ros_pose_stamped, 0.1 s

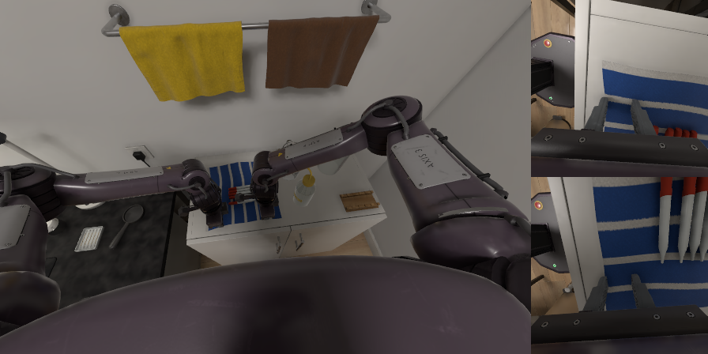R 386 -37 371, 0 0 -100, 100 5 0, 36. L 377 140 370, 0 0 -100, 100 8 0, 36. Base. Camera 125 -7 1041, 54 -6 -84, -11 -99 0
right_pose: {position: {x: 0.3864, y: -0.0372, z: 0.3708}, orientation: {x: -0.690, y: -0.724, z: -0.002, w: 0.001}}
right_gripper: {position: 0.0361}
left_pose: {position: {x: 0.3766, y: 0.1403, z: 0.3703}, orientation: {x: -0.677, y: -0.736, z: 0.001, w: 0.001}}
left_gripper: {position: 0.0355}
base: {forward: 0.0000, left: 0.0000, turn_left: 0.000}

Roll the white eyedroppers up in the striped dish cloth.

right_pose: {position: {x: 0.3869, y: -0.0368, z: 0.3642}, orientation: {x: -0.690, y: -0.724, z: -0.001, w: 0.001}}
left_pose: {position: {x: 0.3764, y: 0.1404, z: 0.3636}, orientation: {x: -0.678, y: -0.735, z: 0.000, w: 0.001}}
base: {forward: -0.0001, left: 0.0000, turn_left: 0.000}
